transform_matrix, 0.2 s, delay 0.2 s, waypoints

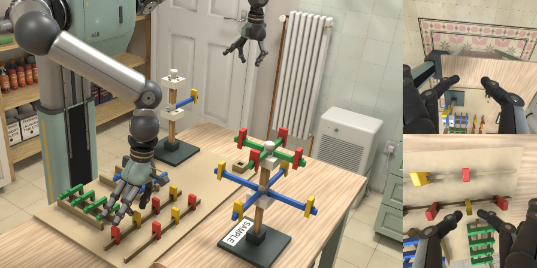R 570 -333 79, -1 -12 -99, 1 -99 12, 27, tips 0 -23 144, 23 102 129, 0 21 147, -23 99 132. L 478 403 295, -1 0 -100, 100 1 -1, 41, tips 0 30 145, 23 -103 129, 0 -28 147, -23 -102 130. Base. Camera 1214 -1026 795, -49 74 -46, 82 57 6
right matrix: 1.000 0.006 -0.008 0.570 0.005 -0.992 -0.123 -0.333 -0.009 0.123 -0.992 0.079; gripper: 0.027; thumb: 0.000 -0.023 0.144; index: 0.023 0.102 0.129; middle: 0.000 0.021 0.147; ring: -0.023 0.099 0.132
left matrix: -0.005 1.000 -0.008 0.478 1.000 0.005 -0.005 0.403 -0.005 -0.008 -1.000 0.295; gripper: 0.041; thumb: 0.000 0.030 0.145; index: 0.023 -0.103 0.129; middle: 0.000 -0.028 0.147; ring: -0.023 -0.102 0.130
base: 0.000 0.000 0.000

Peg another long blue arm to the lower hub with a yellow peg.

right matrix: 1.000 0.003 -0.006 0.571 0.002 -0.992 -0.125 -0.333 -0.006 0.125 -0.992 0.063; gripper: 0.004; thumb: 0.000 -0.011 0.141; index: 0.023 0.100 0.132; middle: 0.000 0.002 0.140; ring: -0.023 0.100 0.131
left matrix: -0.005 1.000 -0.008 0.478 1.000 0.005 -0.006 0.403 -0.006 -0.008 -1.000 0.295; gripper: 0.040; ring: -0.023 -0.103 0.129
